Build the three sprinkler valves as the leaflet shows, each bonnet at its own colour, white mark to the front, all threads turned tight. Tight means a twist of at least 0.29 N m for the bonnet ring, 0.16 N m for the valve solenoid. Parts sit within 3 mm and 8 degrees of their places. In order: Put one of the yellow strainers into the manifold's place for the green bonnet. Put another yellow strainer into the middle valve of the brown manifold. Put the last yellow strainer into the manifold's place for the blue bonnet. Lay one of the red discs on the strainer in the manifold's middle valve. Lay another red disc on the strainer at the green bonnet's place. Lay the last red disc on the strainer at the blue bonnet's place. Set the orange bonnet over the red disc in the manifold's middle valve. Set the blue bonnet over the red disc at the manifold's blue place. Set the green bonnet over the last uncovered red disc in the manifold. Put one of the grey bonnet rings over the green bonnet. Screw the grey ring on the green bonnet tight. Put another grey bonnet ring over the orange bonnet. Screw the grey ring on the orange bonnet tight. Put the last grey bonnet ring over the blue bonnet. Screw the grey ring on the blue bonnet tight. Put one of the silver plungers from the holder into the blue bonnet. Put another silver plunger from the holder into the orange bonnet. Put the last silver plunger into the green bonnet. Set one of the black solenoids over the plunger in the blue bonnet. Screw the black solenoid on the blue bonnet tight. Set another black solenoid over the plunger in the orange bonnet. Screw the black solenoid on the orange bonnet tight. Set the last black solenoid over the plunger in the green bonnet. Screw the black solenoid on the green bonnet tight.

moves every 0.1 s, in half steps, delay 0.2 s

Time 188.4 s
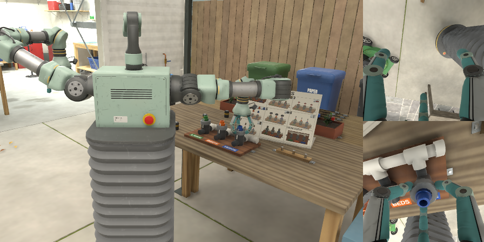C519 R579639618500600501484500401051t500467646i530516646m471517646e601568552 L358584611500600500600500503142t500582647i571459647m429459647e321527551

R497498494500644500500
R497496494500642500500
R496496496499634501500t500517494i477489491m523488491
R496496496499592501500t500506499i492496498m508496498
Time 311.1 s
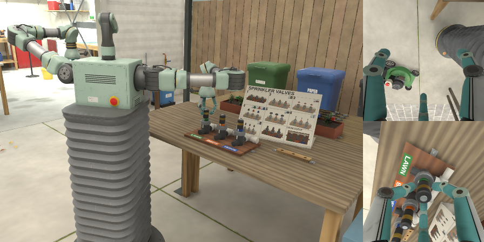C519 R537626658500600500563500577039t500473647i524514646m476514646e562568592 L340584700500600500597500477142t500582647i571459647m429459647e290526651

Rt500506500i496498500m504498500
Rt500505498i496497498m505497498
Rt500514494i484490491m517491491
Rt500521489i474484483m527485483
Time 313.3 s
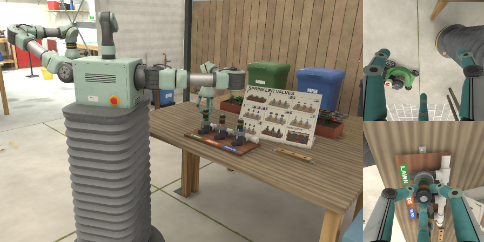C519 R537626658500600500600500501024t500480646i518511646m483510646e562568592 L341584700500600500597500477142t500582647i571459647m429459647e290526651

R499492499501652499500
R499492499501652499500
R499492499500652497500e500496503 Le504498501
R499492499500654500500
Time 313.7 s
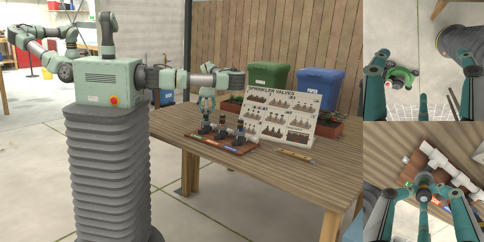C519 R537627658500600500565500424024t500480646i518511646m483510646e562568592 L341584700500600500597500477142t500582647i571459647m429459647e290526651

R499492499500654500500
R499494499500652500500
R499494499499652499500
R499492499499652499500
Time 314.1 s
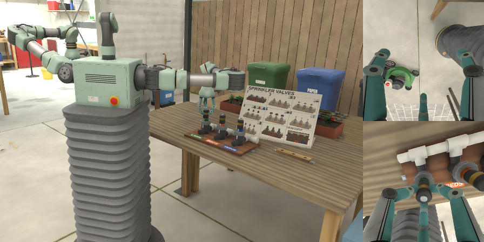C519 R537627658500600500483500402024t500480646i518511646m483511646e562568592 L341584700500600500597500477142t500582647i571459647m429459647e290526651

R497492497499652499500
R497492497500652500500
R497492497500652500500
R497492497500652500500
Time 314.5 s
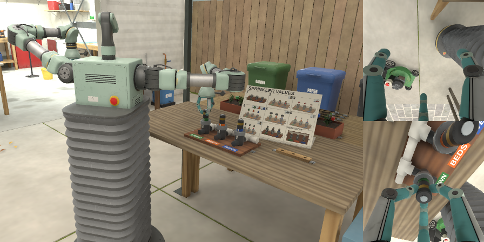C519 R537627658500600500413500450024t500480646i518511646m484510646e562569592 L341584700500600500597500477142t500582647i571459647m429459647e290526651

R497492497500652500500
R497492497500644500500t500517492i477487486m521488487e500496506 Le503500503
R497492497500598500500t500506498i492495497m508496497
R497492497500538500500t500499500i501500500m500501500
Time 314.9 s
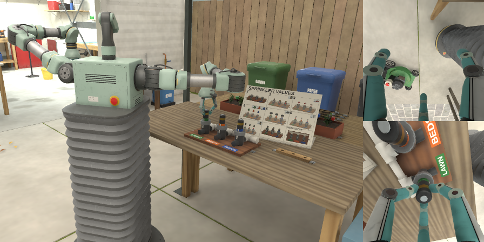C519 R537627658500600500406500534024t500480646i518511646m483510646e562569592 L341584700500600500597500477142t500582647i571459647m429459647e290526651

R496494499500460500500t500498500i502501500m498501500
R497496497500400500500t500497499i502502499m498501499
R497496497500362500500t500497499i503502499m497502499
R497498497500348500500
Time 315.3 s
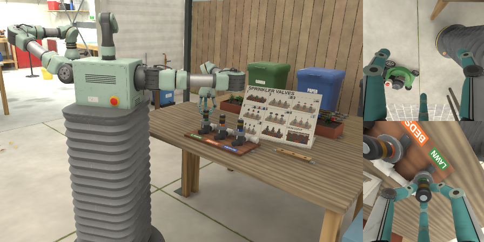C519 R537626658500600500405500532030t500476646i521512647m481512646e562569592 L340584700500600500597500477142t500582647i571459647m429459647e290526651

R499498499500346500500
R499498499500346500500t500499501m498501501
R499498499500346500500t500499501m498501501
R500498497500344500500t500499501i501500501
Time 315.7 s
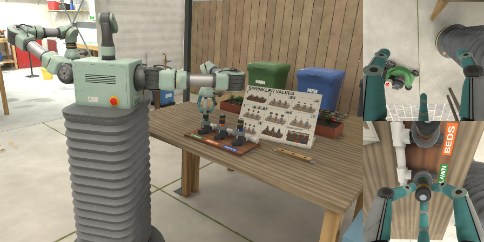C519 R537626658500600500415500447036t500474646i523514646m478513646e562569592 L340584700500600500597500477142t500582647i571459647m429459647e290526651

R500498497500344500500t500499500
R500498497500344500500m499500500
R499496499500344500500
R499496499501344501500e500492503 Le501498501
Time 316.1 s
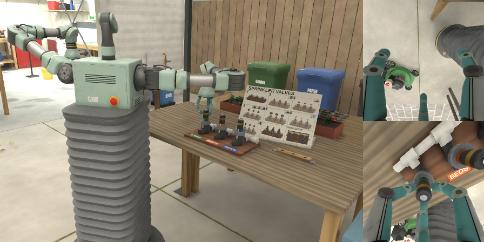C519 R537626658500600500488500401038t500473646i524514647m477514646e562569592 L340584700500600500597500477142t500582647i571459647m429459647e290526651

R499496499501344501500
R499498499501346501500
R499498499500346500500
R499498499500344500500
